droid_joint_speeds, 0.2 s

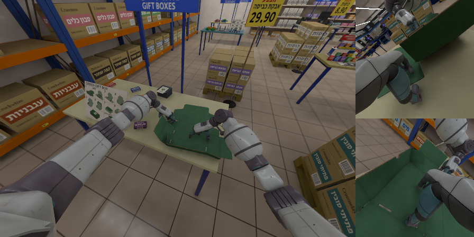R joints 48 23 -33 85 66 -80 -58, 680 -67 800, 2 0 -100, 5 100 1, 71, tips 20 -5 152, 19 118 154, 9 54 92. L joints 72 21 -50 38 95 -80 -96, 819 186 781, 0 -10 -99, 11 99 -10, 23, tips 25 -28 132, 25 -89 135, 9 -54 93. Torso joints 522. Base. Head 8 45. Camera 160 11 1499, 70 10 -70, 14 -99 0

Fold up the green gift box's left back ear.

[0.01, 0.00, 0.00, 0.01, 0.00, 0.00, 0.01, 0.53, 0.000, 0.000, 0.000, 0.000, 0.000, 0.000, 0.000, 0.000, 0.000, 0.02, 0.05, -0.18, 0.16, 0.14, 0.08, 0.11, 0.80, 0.000, 0.000, 0.000, 0.000, 0.000, 0.000, 0.000, 0.000, 0.000, -0.003, 0.000, 0.000, 0.00, 0.00, 0.00]
